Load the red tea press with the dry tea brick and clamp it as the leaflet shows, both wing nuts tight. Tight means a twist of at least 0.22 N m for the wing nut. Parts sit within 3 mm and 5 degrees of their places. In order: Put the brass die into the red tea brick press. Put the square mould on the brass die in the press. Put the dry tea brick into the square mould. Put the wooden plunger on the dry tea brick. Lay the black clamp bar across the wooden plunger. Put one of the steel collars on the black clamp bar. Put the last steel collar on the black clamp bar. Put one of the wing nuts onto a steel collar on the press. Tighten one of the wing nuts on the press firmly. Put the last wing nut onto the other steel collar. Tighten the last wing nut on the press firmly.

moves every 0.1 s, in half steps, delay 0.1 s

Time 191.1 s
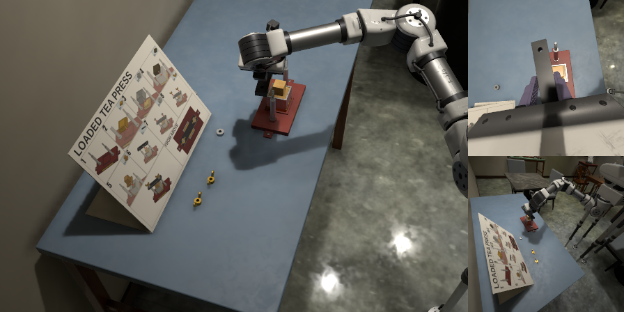C552 R511740518515579559597501475032e592695493

R509510530
R504514512502504501500
R501512503
R501506498
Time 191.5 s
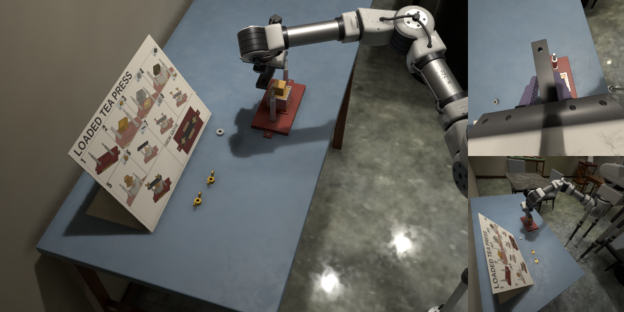C552 R513743524520579558595500467032e591697494

hold
R501498498
hold
hold
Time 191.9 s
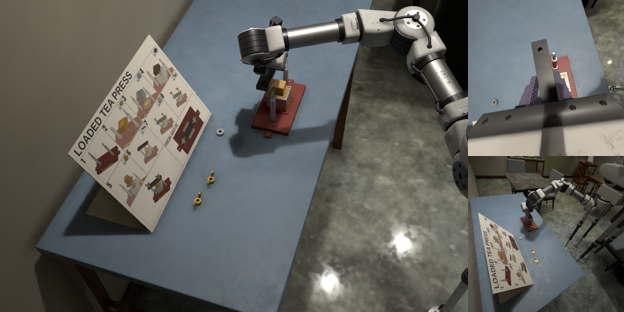C552 R513743524519579558595501468032e592697494

hold
hold
hold
R510496496
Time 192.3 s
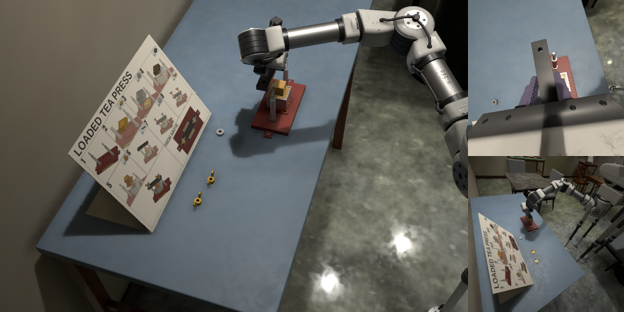C552 R513743524519579558595500468032e592697494

R522498489498500499500
R527500487497500501500
R527504487497500501500
R518508492
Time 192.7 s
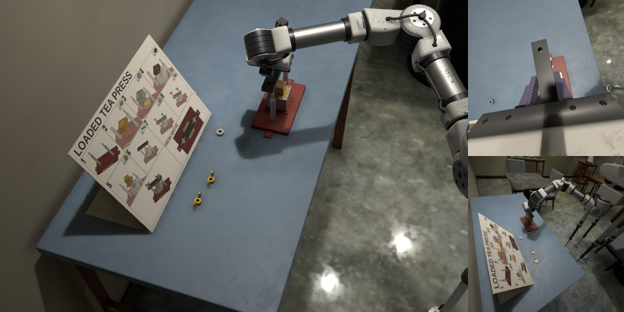C552 R518744521519580557595501468032e597697495

R508510497
R501510498
R499512497e499492497
R501520498e498484495
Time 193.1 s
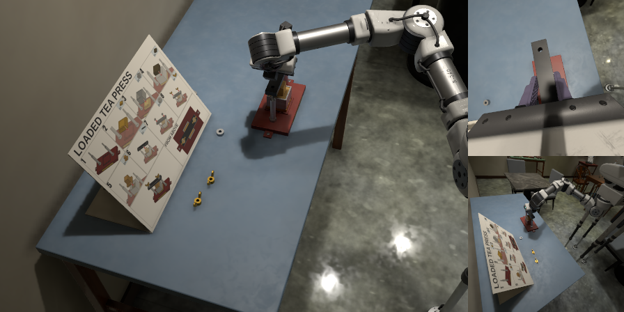C552 R519747521519580557595500468032e597698495

R501526498e499492497
R501528498e499506502
R501524498e497512503
R501518498e499508502
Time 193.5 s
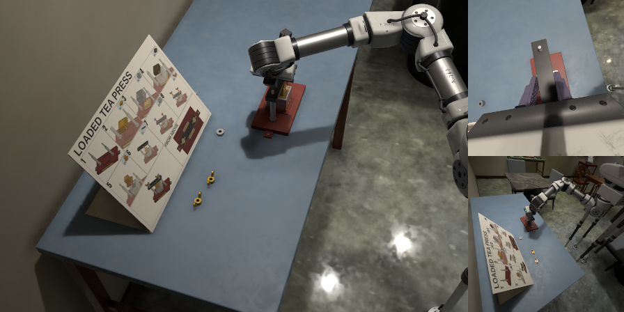C552 R519752521519580557595500468032e597697495

R500510500e500502500
hold
R500498500
hold
